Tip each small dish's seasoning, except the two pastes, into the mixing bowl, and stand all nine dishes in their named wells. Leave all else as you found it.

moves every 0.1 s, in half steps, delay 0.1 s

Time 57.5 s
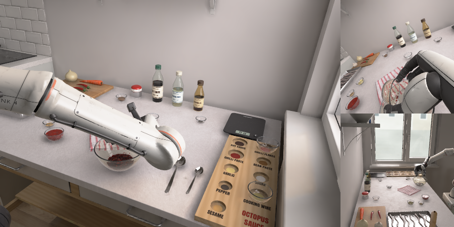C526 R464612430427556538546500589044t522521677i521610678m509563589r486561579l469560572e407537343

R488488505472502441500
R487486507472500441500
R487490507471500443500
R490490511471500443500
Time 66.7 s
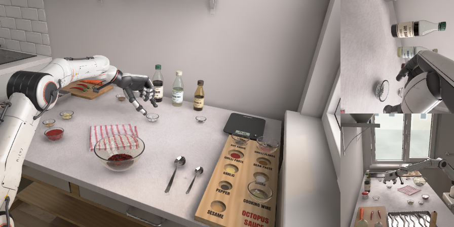C526 R482628519563571468546500589047t522519677i521613678m509562605r486557594l469555585e413567407

R502498496
hold
hold
hold
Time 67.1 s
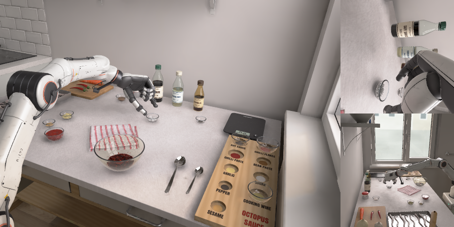C526 R482628519563571468546500589047t522519677i521613678m509562605r486557594l469555585e413567407

hold
R505508498
R509520500
R510528498
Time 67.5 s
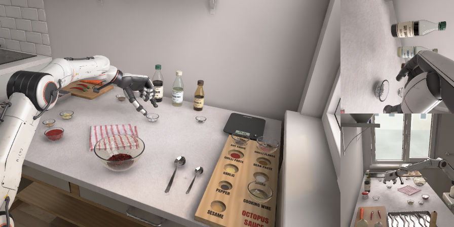C526 R482629519563571468546500589047t522519677i521613678m509562605r486557594l469555585e413567407

R508528497
R508524497
R506520496t500503500i500497500
R505512496t500505500r500500499l501500499
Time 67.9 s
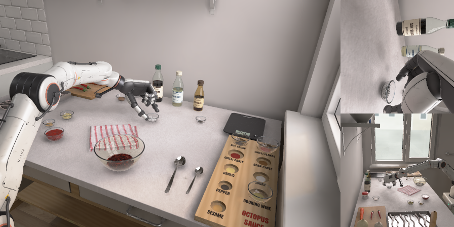C526 R484636519563571467546500589047t522519677i521613678m509562605r486557594l469555585e414569408

R502506496t500503500i500498500r499500500l501500500
Rt500504500i500497500r500500499l500500499
Rt499500500i500499500r500500501l500501500
Rt500502500i500498500r500500501l501500500
